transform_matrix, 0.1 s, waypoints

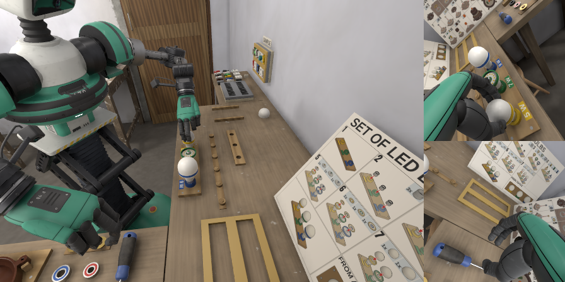R 505 -276 956, 1 0 -100, 89 45 1, 32, tips 15 23 124, 24 71 125, 6 70 125, -10 40 66, -22 39 59. L 414 145 887, 2 1 -100, -54 84 0, 33, tips 14 -22 124, 24 -68 125, 7 -71 125, -10 -43 56, -22 -41 51. Base. Camera 797 -351 1297, -40 71 -58, 89 46 -6
right matrix: -0.447 0.895 0.011 0.505 0.895 0.447 0.004 -0.276 -0.001 0.012 -1.000 0.956; gripper: 0.032; thumb: 0.015 0.023 0.124; index: 0.024 0.071 0.125; middle: 0.006 0.070 0.125; ring: -0.010 0.040 0.066; little: -0.022 0.039 0.059
left matrix: -0.843 -0.538 0.020 0.414 -0.537 0.843 0.015 0.145 -0.025 0.001 -1.000 0.887; gripper: 0.033; thumb: 0.014 -0.022 0.124; index: 0.024 -0.068 0.125; middle: 0.007 -0.071 0.125; ring: -0.010 -0.043 0.056; little: -0.022 -0.041 0.051
base: 0.000 0.000 0.000

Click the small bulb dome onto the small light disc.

right matrix: -0.442 0.897 -0.004 0.506 0.897 0.442 -0.001 -0.275 0.001 -0.004 -1.000 0.956; middle: 0.006 0.070 0.126; little: -0.021 0.038 0.059
left matrix: -0.843 -0.538 0.016 0.414 -0.537 0.843 0.016 0.146 -0.022 0.005 -1.000 0.876; gripper: 0.018; thumb: 0.016 -0.051 0.115; index: 0.022 -0.055 0.121; middle: 0.006 -0.056 0.119; little: -0.021 -0.040 0.052
base: 0.000 0.000 0.001
